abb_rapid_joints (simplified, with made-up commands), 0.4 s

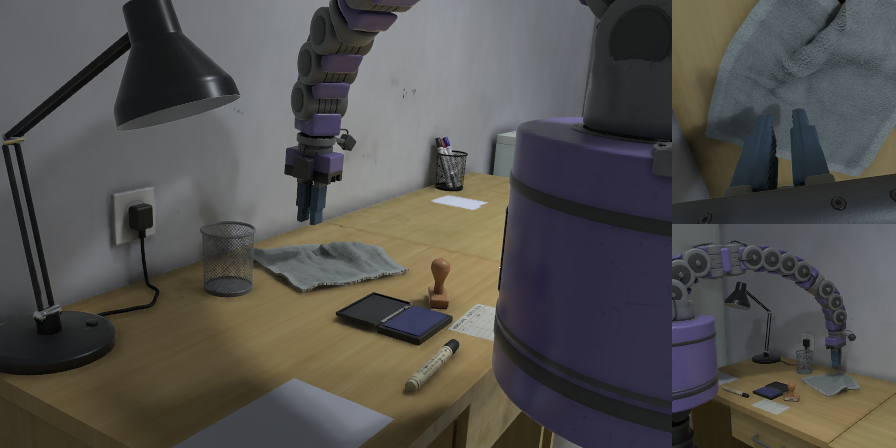R joints 17 28 4 10 1 18 -120, 660 -254 843, 6 0 -100, -99 -8 -6, 17. Torso joints 188. Camera -96 731 1172, 56 -79 -27, -81 -59 4
MoveAbsJ [17.2,28.0,3.8,9.8,0.8,17.7,-120.2], v10, fine, tool0;
g_MoveTo 16.9;
Set_torso [187.7];

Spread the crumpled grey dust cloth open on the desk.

MoveAbsJ [21.1,25.5,6.2,14.9,-4.4,14.6,-122.0], v300, fine, tool0;
g_MoveTo 26.1;
